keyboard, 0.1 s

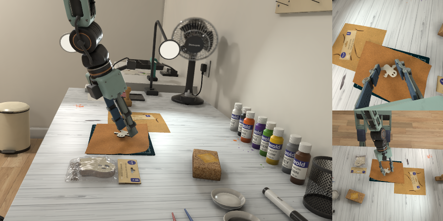R -92 285 834, 36 89 30, 65 -1 -76, 53. Camera 322, 3 26 96, 100 -10 0

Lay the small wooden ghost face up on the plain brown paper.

> f2 x2
